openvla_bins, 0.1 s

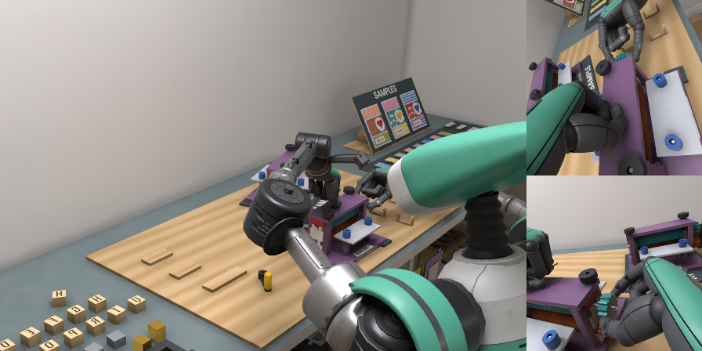R 251 63 1656, -66 69 -30, -73 -48 48, 16, tips 15 26 124, 15 69 125, 6 45 62, -10 43 56, -22 42 51. L 150 84 1552, -1 93 37, -34 35 -88, 0, tips 34 -66 102, 21 -42 64, 6 -40 64, -10 -37 58, -22 -37 54. Base. Camera 1566, 2 -93 -37

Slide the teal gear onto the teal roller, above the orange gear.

127 128 127 128 128 128 2 128 128 128 128 128 128 128 128 128 128 128 128 128 128 128 128 128 128 128 128 128 0 128 128 128 128 128 128 128 128 128 128 128 128 128 128 128 128 128 128
